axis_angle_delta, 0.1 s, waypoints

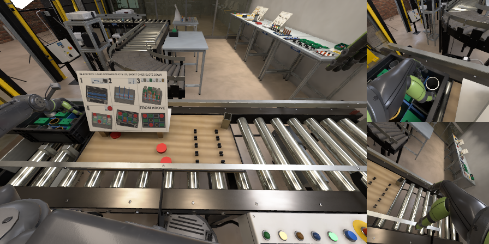R 404 -293 435, 0 0 -100, 100 0 0, 96, tips 15 -12 123, 21 106 124, 4 106 125, -13 107 122, -28 104 102. L 511 689 98, 38 -26 -89, -57 -82 -1, 40, tips 13 -11 124, 14 -87 125, 6 -44 74, -10 -40 66, -22 -40 59. Base. Head 10 47. Camera 101 16 559, 67 12 -73, 17 -98 0

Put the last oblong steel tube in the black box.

right position: -0.1 -0.1 0.0; rotation: 0.63 -0.78 0.05 0.1; thumb: 0.0 0.0 0.0
left position: -4.1 -3.3 3.4; rotation: -0.39 0.50 -0.77 5.2; gripper: 5.1; thumb: 0.2 0.9 0.0; index: 0.0 -0.3 0.0; middle: 0.0 0.1 -0.1; ring: 0.0 0.0 0.0; little: 0.1 0.1 0.1
base: 0.0 0.0 0.0
head: -0.2 0.0
